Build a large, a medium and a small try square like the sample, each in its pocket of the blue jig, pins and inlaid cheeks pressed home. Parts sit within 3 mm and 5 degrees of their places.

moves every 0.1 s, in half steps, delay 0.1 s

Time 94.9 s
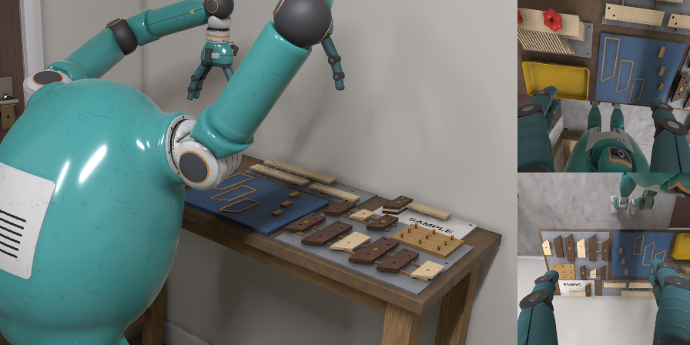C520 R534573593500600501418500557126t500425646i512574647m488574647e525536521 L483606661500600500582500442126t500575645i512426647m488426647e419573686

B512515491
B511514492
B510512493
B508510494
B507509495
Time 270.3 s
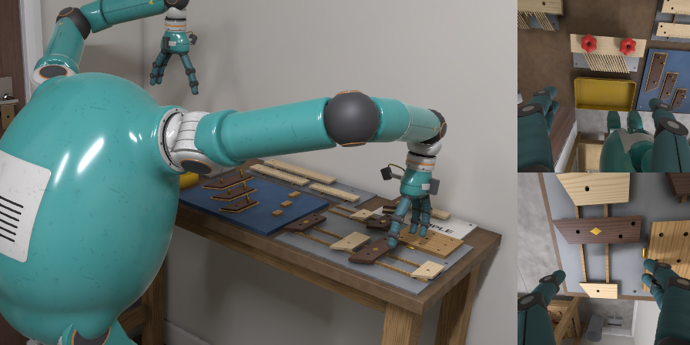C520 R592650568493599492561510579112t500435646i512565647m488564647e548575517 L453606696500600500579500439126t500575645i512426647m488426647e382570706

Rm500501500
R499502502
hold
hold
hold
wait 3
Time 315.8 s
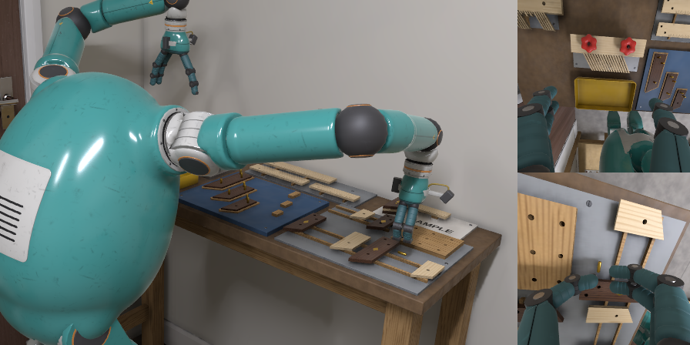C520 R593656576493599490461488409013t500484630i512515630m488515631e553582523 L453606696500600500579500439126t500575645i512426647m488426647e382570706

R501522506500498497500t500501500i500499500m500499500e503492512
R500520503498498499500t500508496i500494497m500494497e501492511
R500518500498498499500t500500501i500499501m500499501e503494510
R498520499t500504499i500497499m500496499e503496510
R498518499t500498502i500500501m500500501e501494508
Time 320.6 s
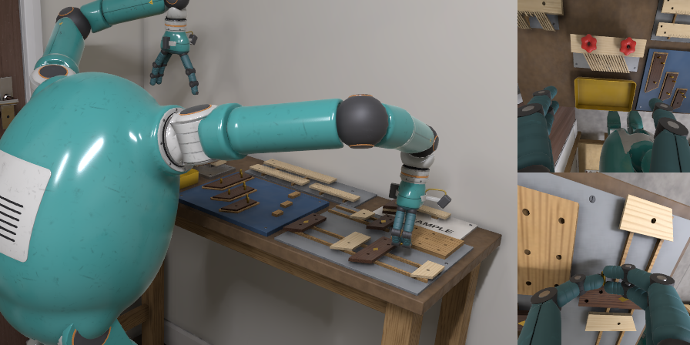C520 R593659577495599489462488408000t500491629i512508631m488508630e553579525 L453606696500600500579500439126t500575645i512426647m488426647e382570706

R500476500
R498472503500496500500
R484476511502484501500
R471484518503470502500
R464490520503464502500
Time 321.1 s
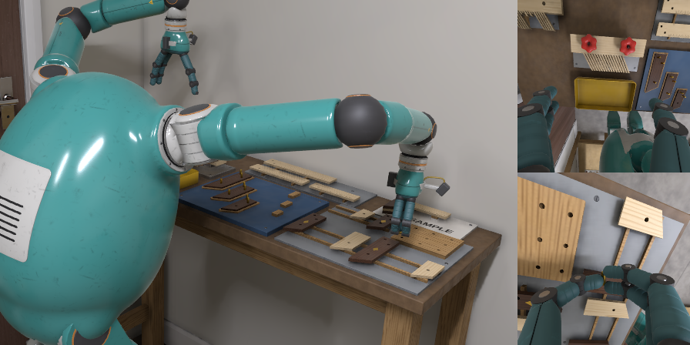C520 R590652578496599490470489405000t500491629i512508631m488508630e552578523 L453606696500600500579500439126t500575645i512426647m488426647e382570706

R464494520504464505500t500503499i500496498
R464496523504464505500
R464498523505464504500
R464498520505464504500
R464498520503466502500
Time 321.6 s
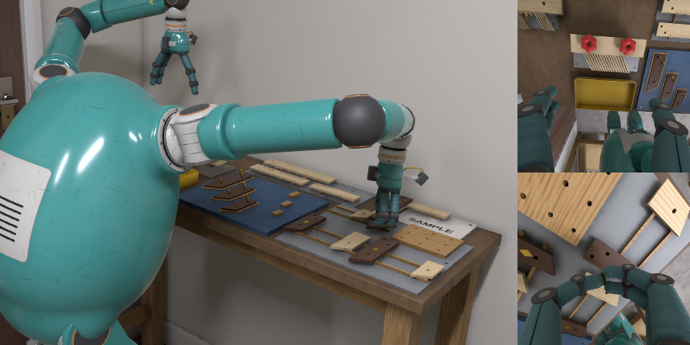C520 R580651584496600492505492400000t500491629i512507631m488508631e552578522 L453606696500600500579500439126t500575645i512426647m488426647e382570706

R464498523503466502500
R464498523505464504500
R464498520505464504500
R464498520503464502500
R463498522503464502500
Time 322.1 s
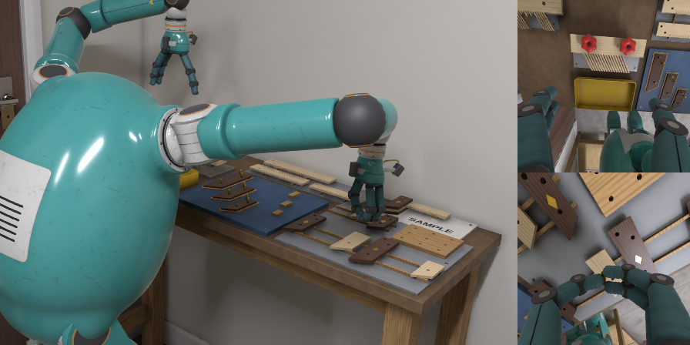C520 R570650590497600494538495408000t500491629i512507631m488508631e552577523 L453606696500600500579500439126t500575645i512426647m488426647e382570706

R464498523503464502500
R466498521503464502500
R464498520503464502500
R464498520504466501500
R466498521504466501500
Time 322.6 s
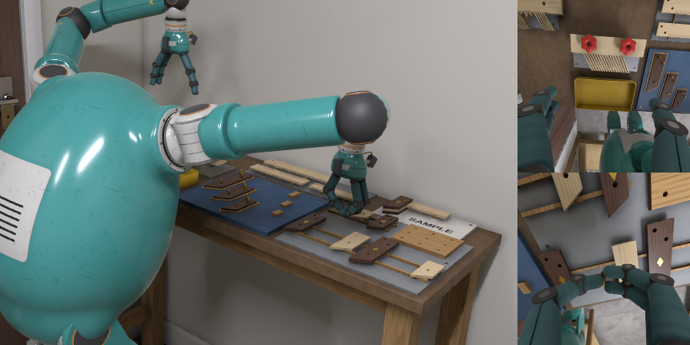C520 R560650596498600495568498427000t500491629i512507631m488508631e553577525 L453606696500600500579500439126t500575645i512426647m488426647e382570706

R464498523503464502500
R463498522503464502500t500503498i500496497m500498500e504490521
R464498520504464501500
R466496521503464500500
R466498521502464501500
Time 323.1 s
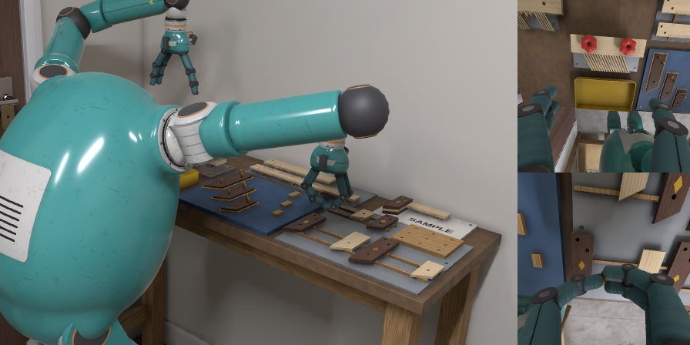C520 R549649602499600498590500457000t500491629i512507631m488508631e555575531 L453606696500600500579500439126t500575645i512426647m488426647e382570706

R464498523503464502500
R463498522504464501500
R464498520503464500500
R466500521503464500500
R464502523503464500500
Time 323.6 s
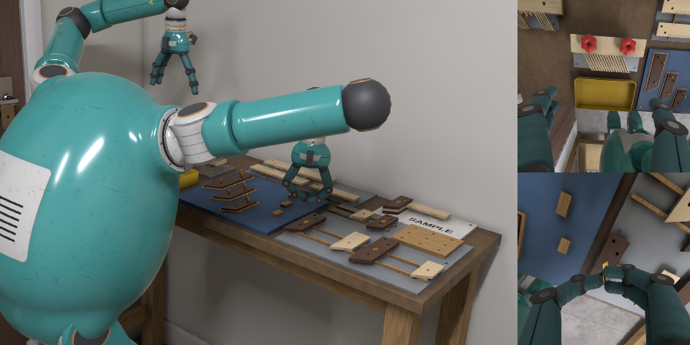C520 R540649608500600500599500487000t500491629i512507631m488508631e556574536 L453606696500600500579500439126t500575645i512426647m488426647e382570706

R466506521503468500500
R469512517503470500500
R483518509502482501500e501492521
R495518504e500496513
R500510500500500500500
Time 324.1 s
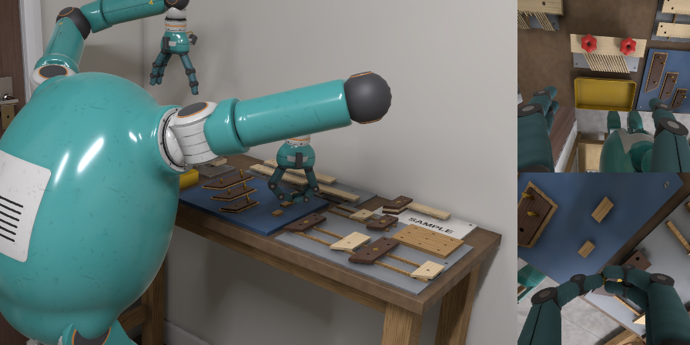C520 R533652612500600502599500512000t500491629i512507630m488508631e558572544 L453606696500600500579500439126t500575645i512426647m488426647e382570706

hold
hold
hold
R500502500
R502502501
R502500504 B499500500
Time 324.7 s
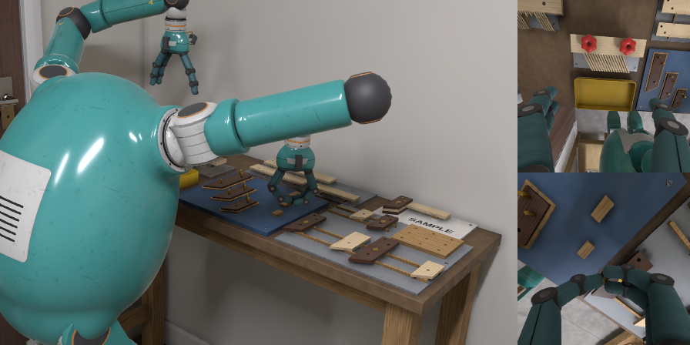C520 R533653612500600501599500512000t500491629i512507630m488508631e558572544 L453606696500600500579500439126t500575645i512426647m488426647e382570706

R502500504 B497500500
R504500505 B496500500
R505500506 B496500500
R507500508 B495500500
R508500509i500497498m500498498 B494500500
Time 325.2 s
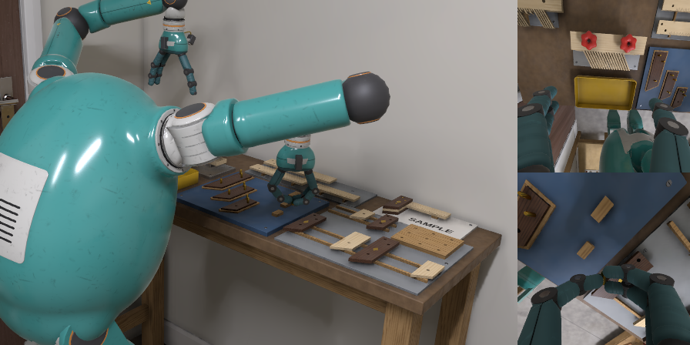C520 R533653612500600501599500512000t500491629i512507630m488508631e557572544 L451606695500600500579500439126t500575645i512426647m488426647e381570704

R509500512 B493500500
R510500513 B492500500
R512500514 B491500500
R513500515 B490500500
R512500517 B489500500
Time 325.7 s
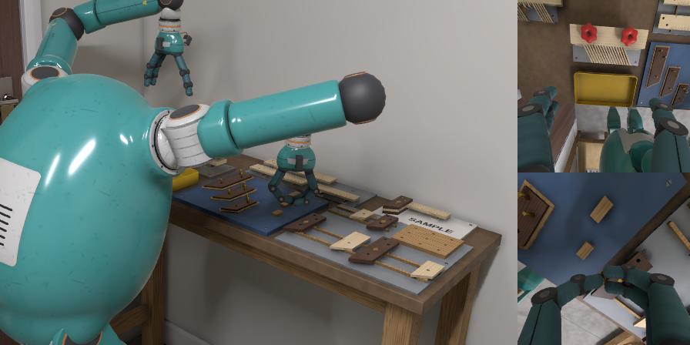C520 R533653612500600501599500512000t500491629i512507631m488508631e554572543 L449606691500600500579500439126t500575645i512426647m488426647e378570700

R514498518 B488500500
R515500519 B488500500
R515500519 B488500500
R517500521 B487500500
R518500522 B486500501
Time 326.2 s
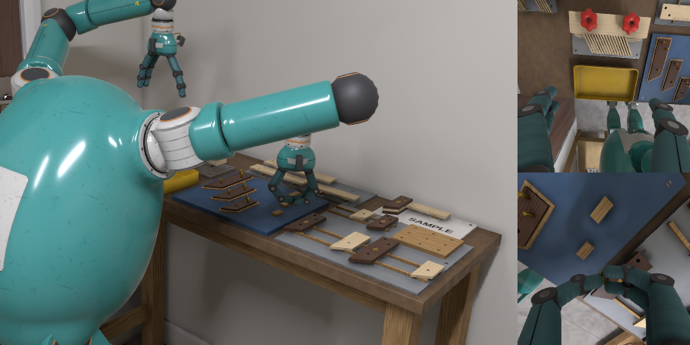C520 R533653612500600501599500512000t500491629i512507631m488508631e551573542 L445606686500600500579500439126t500575645i512426647m488426647e374570695

R517500523 B485500501
R517500523 B485500500
R518500522 B485500500
R519502525 B484500500
R520502526 B484500500
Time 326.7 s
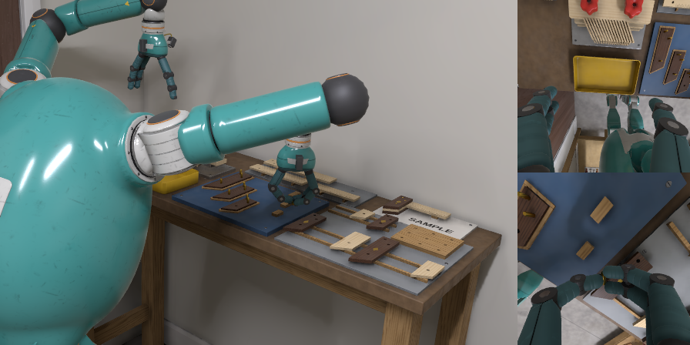C520 R533653613500600501599500512000t500491629i512507631m488508631e547573541 L440606680500600500579500439126t500575645i512426647m488426647e370570690

R520500526e499498524 B484500500
R522500527e498496522 B483500500
R520500526 B483500500
R520500526 B483500500
R522500527 B483500500
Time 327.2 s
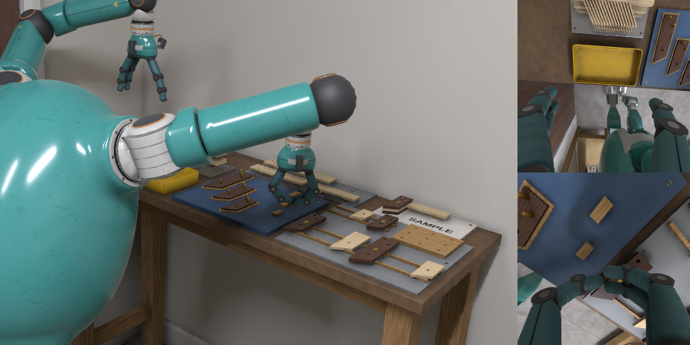C520 R533653612500600501599500512000t500491629i512507631m488508631e541573540 L434606672500600500579500439126t500575645i512426647m488426647e364570682

R522500527 B483500500
R519500527 B484500500
R520500526 B484500501
R520502526 B483500501
R520502526 B483500500
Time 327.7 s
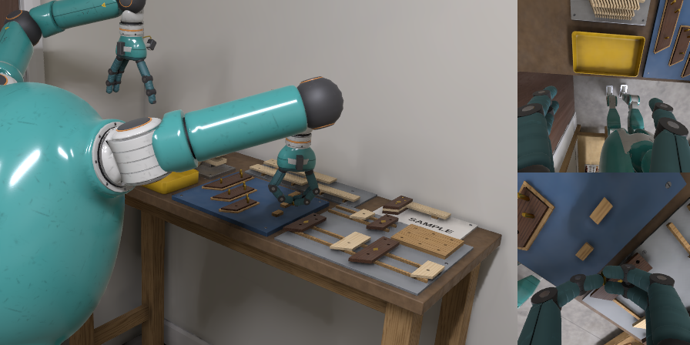C520 R533653613500600501599500512000t500491629i512507631m488508631e535575540 L428606665500600500579500439126t500575645i512426647m488426647e359570675

R519500525 B484500500
R519500525 B485500500
R519500525e495500526 B485500500
R519500525 B485500500
R517498523 B486500500
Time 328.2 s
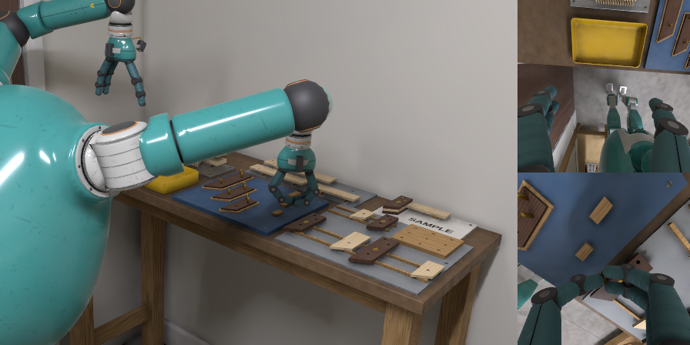C520 R533653613500600501599500512000t500491629i512507631m488508631e529577540 L423606658500600500579500439126t500575645i512426647m488426647e353570668

R517502521 B486500500
R517502521 B487500500
R515500519 B488500500
R514498518 B488500500
R514500518 B489500500
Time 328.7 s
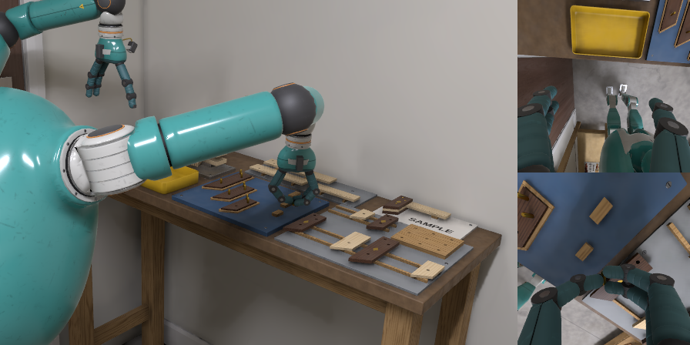C520 R533653613500600502599500512000t500491629i512507631m488508631e523579540 L418606652500600500579500439126t500575645i512426647m488426647e348570662

R513502515 B490500500
R512502514 B491500500
R510500513 B491500500
R510500513 B492500501
R509500512 B493500501
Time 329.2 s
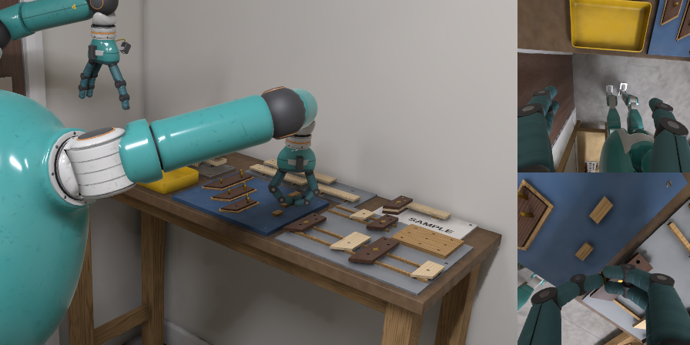C520 R533653613500600501599500512000t500491629i512507631m488508631e519580540 L415606648500600500579500439126t500575645i512426647m488426647e345570658

R507500511 B494500500
R507500508 B495500499
R505500506 B496500500
R504500505 B497500500
hold
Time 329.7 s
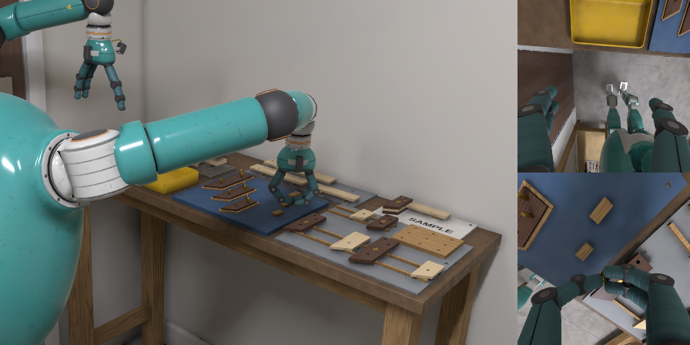C520 R533653613500600502599500512000t500491629i512507631m488508631e516582540 L413606646500600500579500439126t500575645i512426647m488426647e343570655

hold
R502502501
hold
hold
hold
R488502486
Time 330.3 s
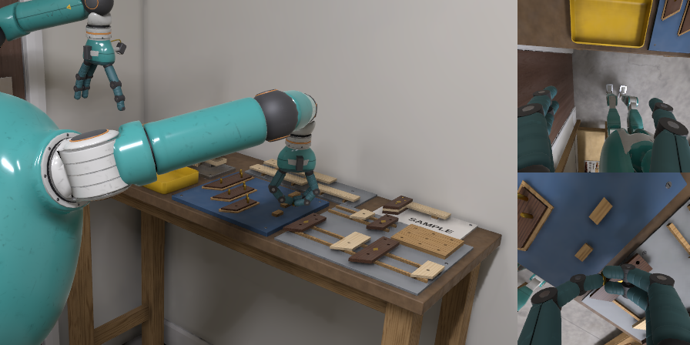C520 R533653613500600502599500512000t500491629i512507631m488508631e516582541 L413606646500600500579500439126t500575645i512426647m488426647e343570655

R474502468
R462502448
R452504435
R450506434
R456510443e509484449
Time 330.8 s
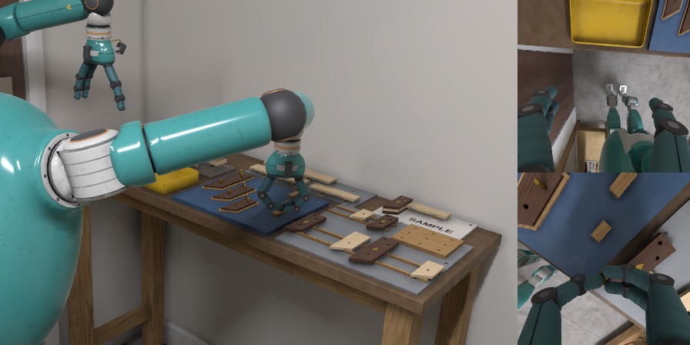C520 R525654603500600502599500512000t500491629i512507631m488508631e519579529 L413606646500600500579500439126t500575645i512426647m488426647e343570655

R471518462
R483522482
R495518494
R498508499
R500502500
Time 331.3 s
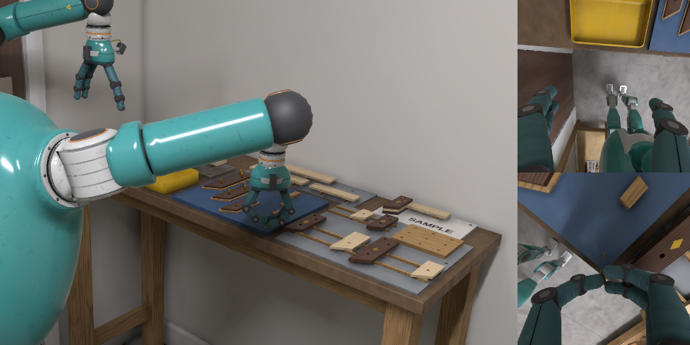C520 R518658594500600502599500512000t500491629i512507631m488508631e520578521 L413606646500600500579500439126t500575645i512426647m488426647e343570655

Rt500504498m500498500
hold
hold
hold
hold
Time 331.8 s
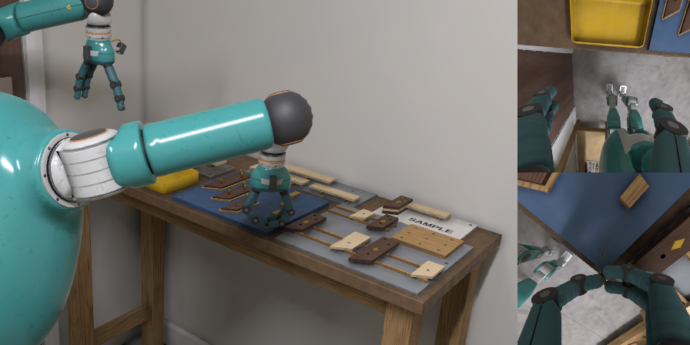C520 R518658594500600502599500512000t500491629i512507631m488508631e520578521 L413606646500600500579500439126t500575645i512426647m488426647e343570655

hold
R500510500
R499518502498500499500
R499520502
R499516502
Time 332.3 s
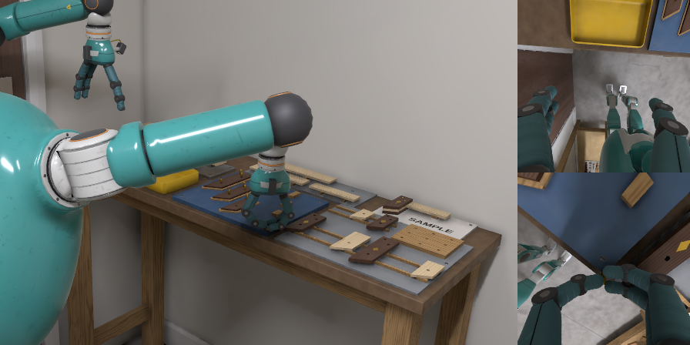C520 R518661594500600501599500512000t500491629i512507631m488508631e521579522 L413606646500600500579500439126t500575645i512426647m488426647e343570655

R499512502
R500508500
R500506500
hold
R500506500
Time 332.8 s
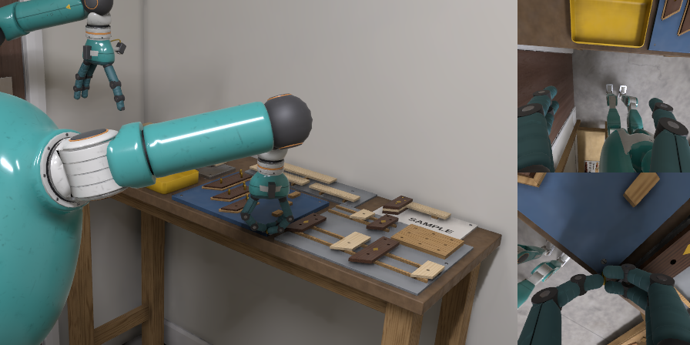C520 R518663594500600501599499512000t500491629i512507630m488508631e521580523 L413606645500600500579500439126t500575645i512426647m488426647e343570655

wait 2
R500504500t500508495i500494497m500494497
R500502500i500493497
R500500500t500503498i500498499m500498499
Rt500499500i500501500m500501500
Rt500497500i500503500m500502500
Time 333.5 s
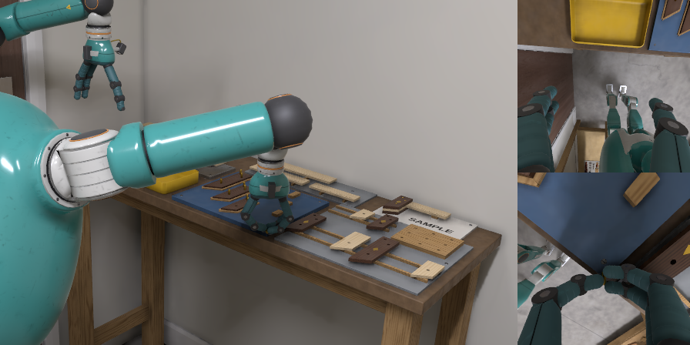C520 R518663594500600501599500512000t500491629i512507631m488508631e521580523 L413606646500600500579500439126t500575645i512426647m488426647e343570655

Rt500496500i500504500m500504500
Rt500495500i500505500m500505500
Ri500504500m500505500
Ri500503500m500503500
Rt500499501
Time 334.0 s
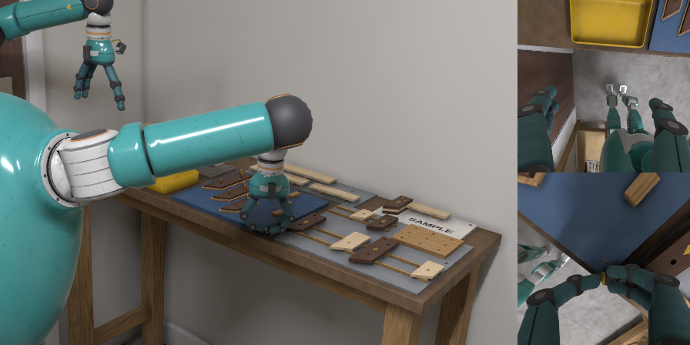C520 R518663594500600501599500512010t500486629i512513631m488514631e521580523 L413606646500600500579500439126t500575645i512426647m488426647e343570655

hold
hold
R500494500
R500486500
R500474500
R500466500
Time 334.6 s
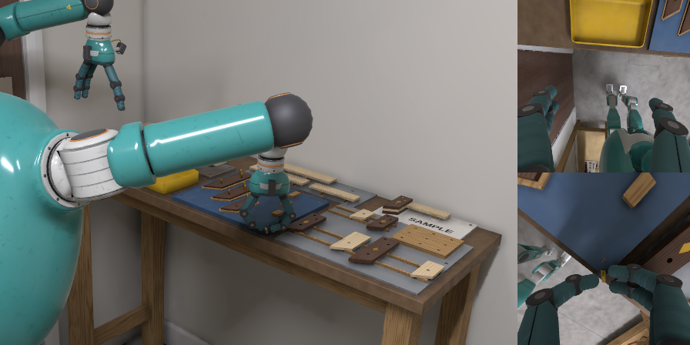C520 R518661594500600501599500512011t500485630i512514631m488514631e521579523 L413606646500600500579500439126t500575645i512426647m488426647e343570655

R500466500
R500472500
R500484500
hold
hold
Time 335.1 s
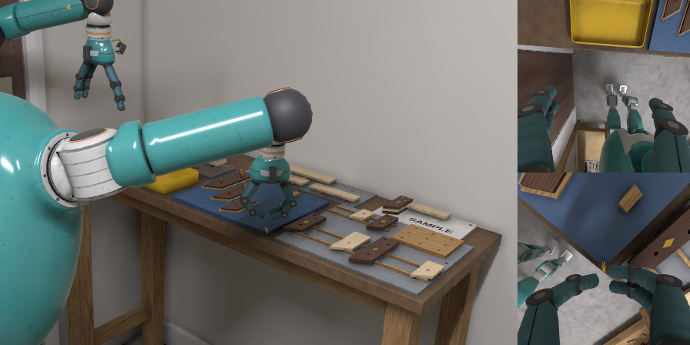C520 R518654594500600501599500512011t500485630i512514631m488514631e520577521 L413606646500600500579500439126t500575645i512426647m488426647e343570655

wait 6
Rt500497502i500503502m500502502
Rt500485512i500515511m500514511
Rt500464518i500537518m500536518
Rt500448514i500549514m500549514
Ri500545505m500546505
Rt500474499i500528499
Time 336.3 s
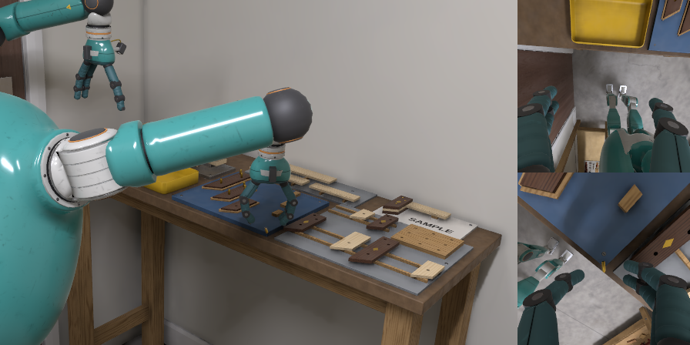C520 R518654594500600501599500512073t500454648i512545648m488544648e520577521 L413606646500600500579500439126t500575645i512426647m488426647e343570655

Rt500487497i500514498m500514498
Rm500505499
hold
hold
R500494500499488502500e496492502
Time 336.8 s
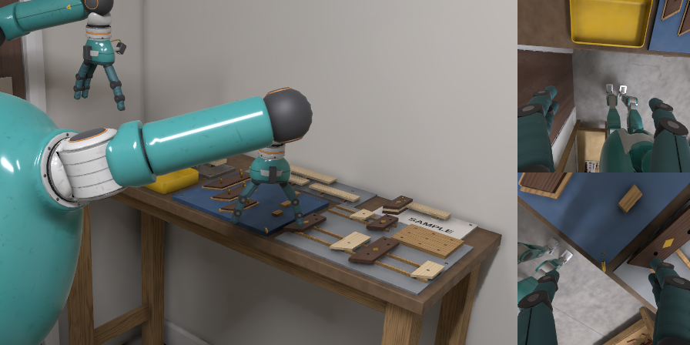C520 R518654594500600501599500512126t500425646i512574647m488574647e520577521 L413606646500600500579500439126t500575645i512426647m488426647e343570655

R500490500499478502500
R500486500500470500500
R500486500500466500500t500501500i500499500m500499500
R500486500500464500500
R500488500500464500500t500503500i500497500m500497500
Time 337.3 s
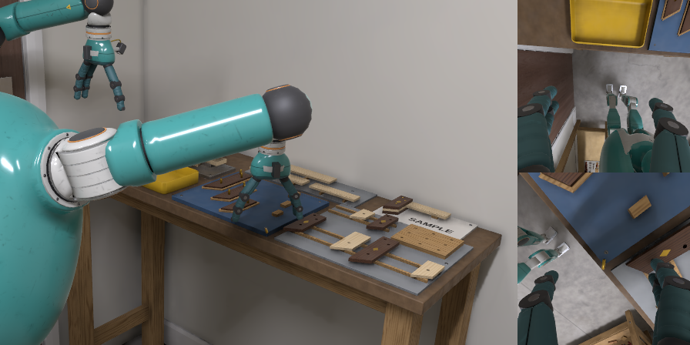C520 R518650594500600500593500536126t500425645i512573647m488573647e520575521 L413606646500600500579500439126t500575645i512426647m488426647e343570655

R500490500500466500500t500509503i500494502m500494502
R500492500499466502500t500503500i500498500m500498500
R500494500499464502500t500503499i500496499m500497499
R500496500500464500500t500501499i500498499
R501496498500464500500t500502499i500497499m500498499e498494496
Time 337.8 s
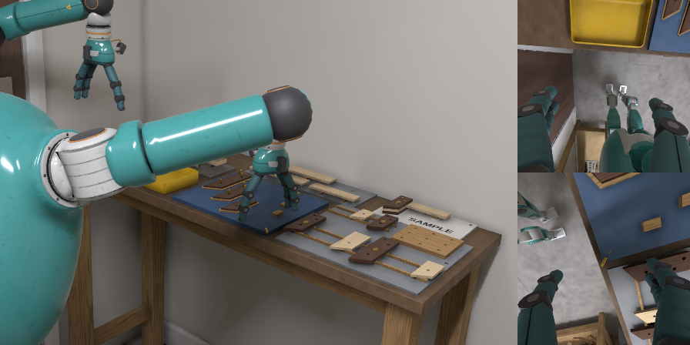C520 R518648594500600500578500563120t500431646i512569647m488569648e520576520 L413606646500600500579500439126t500575645i512426647m488426647e343570655

R501496498502464501500t500503500i500496500m500496500
R500496500502464501500t500503500i500496500m500495500
R500498500500466500500t500507500i500495500m500492500
R501498498500466500500t500509500i500496500m500496500
R501496498500464500500t500509500i500492500m500493500
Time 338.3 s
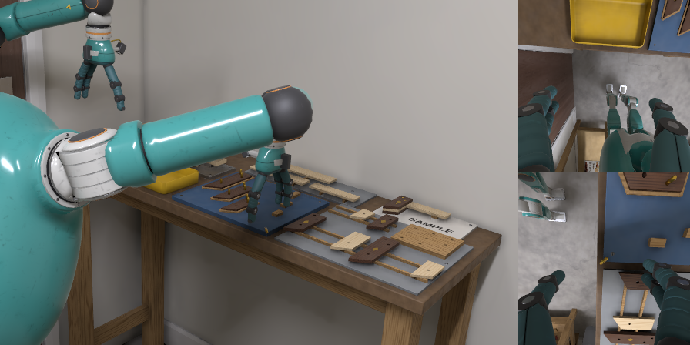C520 R518647594500600501552499586109t500436646i512563647m488562647e520576520 L413606645500600500579500439126t500575645i512426647m488426647e343570655

R500496500500464500500t500507500i500496500
R500498500499466502500t500506500i500492500m500492500
R501498498499464502500t500506500i500495500m500496500
R501496498500464500500t500506500i500492500m500492500
R500496500500466500500t500506500i500495500m500495500e498496499
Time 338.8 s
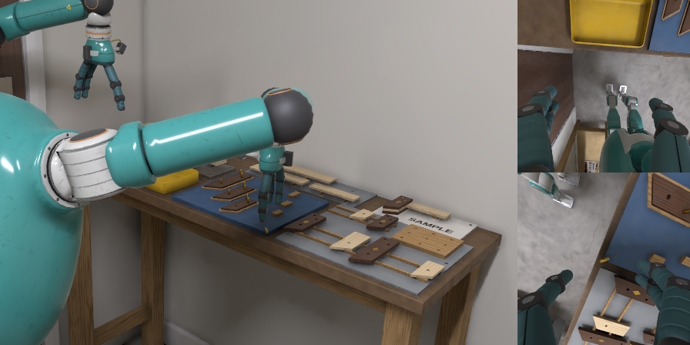C520 R518646593500600500520500598089t500447646i512554647m488553647e520577519 L413606646500600500579500439126t500575645i512426647m488426647e343570655

R500498500500466500500t500506500i500492500m500492500
R502498501500464500500t500506500i500495500m500495500
R501496498500464500500t500506500i500492500m500492500
R501496498500464500500t500506500i500495500m500495500
R501498498500464500500t500506500i500492500m500492500
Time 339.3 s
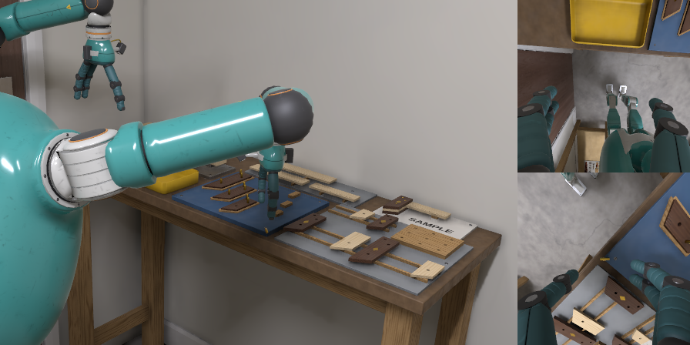C520 R518646593500600500485500599072t500456646i512545647m488545647e521577519 L413606646500600500579500439126t500575645i512426647m488426647e343570655

R500498500500466503500t500503500i500495500m500495500
R500496500500466503500t500507500i500492500m500492500e498496496
R501496498500464500500t500505500i500495500m500495500
R500496500500464500500t500508500i500492500m500492500
R500496500500466500500t500504499i500497499m500497499
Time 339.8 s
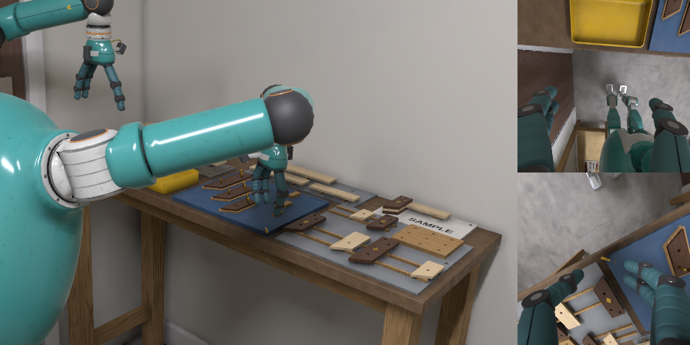C520 R518645593500600500453500588054t500464646i512536647m488535647e521577519 L413606646500600500579500439126t500575645i512426647m488426647e343570655

R500498500500466500500t500513497i500490498m500490498
R500498500500464500500t500506500i500494500m500495500
R501496498500464500500t500508501i500489501m500492501
R501496498500464500500t500502501i500491501m500491501
R501498498500464500500t500507500i500493500m500493500
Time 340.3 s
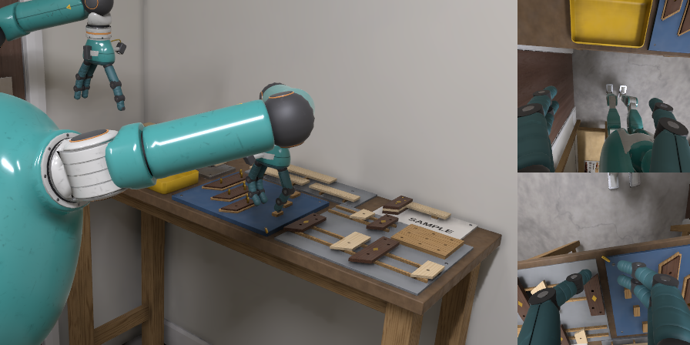C520 R519644593500600500426500567035t500474645i512526646m488527646e521578518 L413606646500600500579500439126t500575645i512426647m488426647e343570655

R500498500499466502500i500495500m500495500e499498502
R500496500499470502500t500505500i500495500m500495500
R500498500500478500500t500505500i500495500m500495500
R500502500503484500500t500504500i500496500m500495500
R497500498512490501500t500508497i500494498m500494498
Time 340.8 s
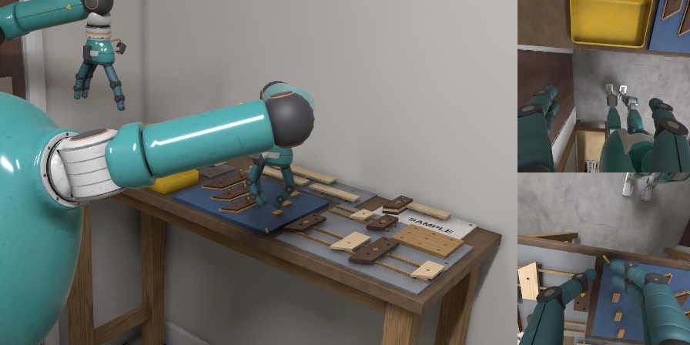C520 R519643593500600500410500543018t500482645i512517647m488518647e521578518 L413606646500600500579500439126t500575645i512426647m488426647e343570655

R494502495522492504500t500502500i500498500m500498500
R492506494529492505500t500509497i500493498m500493498
R491508493534492506500t500497502i500501501m500501501
R489508494535490504500t500497502
R489508494535490504500t500495502m500503501
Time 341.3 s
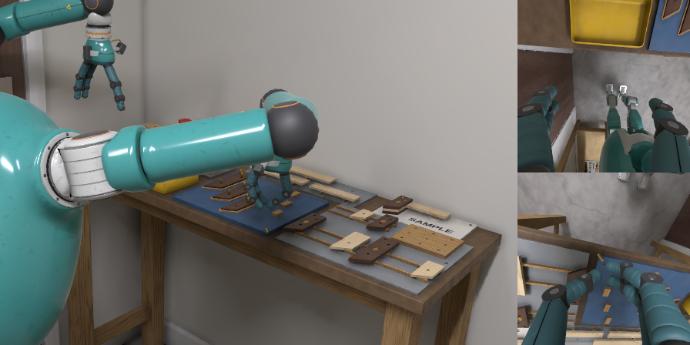C520 R517644592496598521406489533004t500490644i512511646m488511646e522579505 L413606646500600500579500439126t500575645i512426647m488426647e343570655

R489508494535492504500
R491508493536492503500
R491508493537492501500
R489510494537492501500
R489510494536492500500
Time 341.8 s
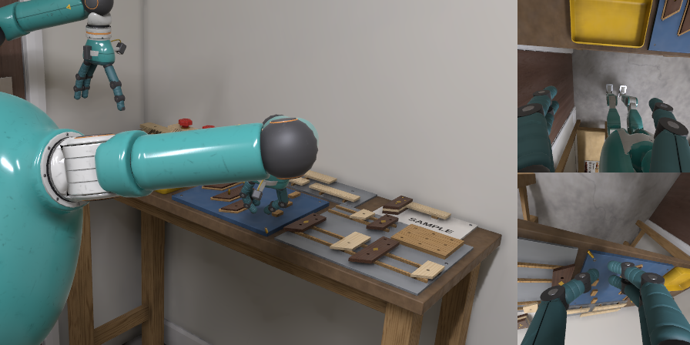C520 R514646591491585552404478519012t500485646i512513647m488514647e520581487 L413606646500600500579500439126t500575645i512426647m488426647e343570655

R489510494536492500500
R489510494536492500500
R488508496534494499500
R490506497526496500500
R494504498518498499500
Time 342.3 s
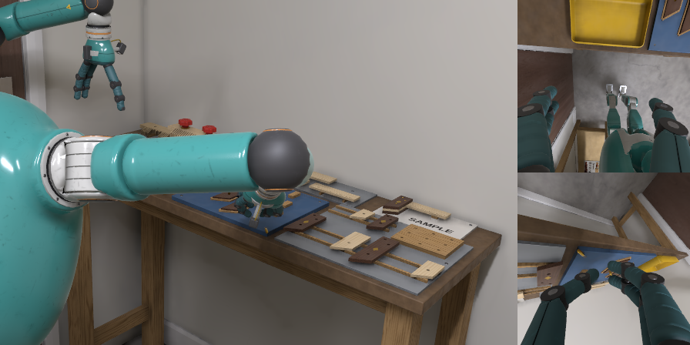C520 R511648590487564576403475504012t500485646i512514647m488514647e516582477 L413606645500600500579500439126t500575645i512426647m488426647e343570655

R496502499514498498500
R496502499513498500500
R496504499513498500500
R496504499511498499500
R494504501511496499500
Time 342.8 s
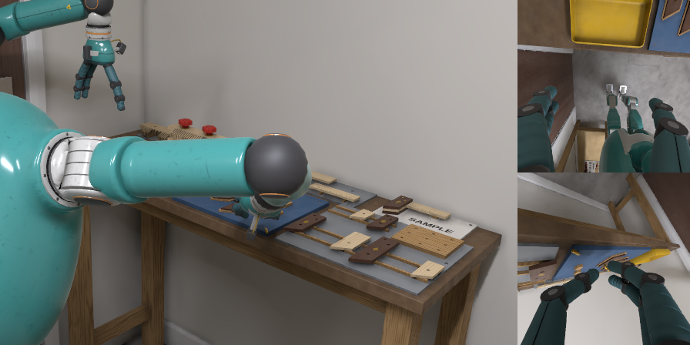C520 R509649590486551585403476499012t500485646i512514647m488514647e516584474 L413606646500600500579500439126t500575645i512426647m488426647e343570655

R494502501510498500500
R497504498508498499500
R496502499508498499500
R496502502508498499500
R498502499508500499500
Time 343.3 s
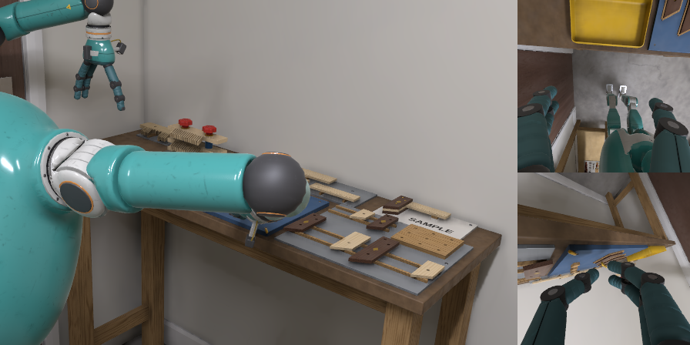C520 R508649589485545588403477496012t500485646i512514647m488514647e515590471 L413606646500600500579500439126t500575645i512426647m488426647e343570655

R498502499508500499500
R497502500508500499500
R497504500513500500500
R491508498524498498500e481600463
R488510496532498494500e461646452
